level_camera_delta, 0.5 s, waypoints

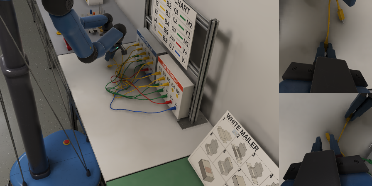R -127 1098 1614, -28 94 20, 58 0 81, 26. L -123 1158 1730, 15 83 -54, -96 0 -27, 11. Base. Camera 1182, 3 65 76, 100 -5 0

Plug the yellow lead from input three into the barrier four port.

R502550505484472469496 L500500500500499500489 B501500500
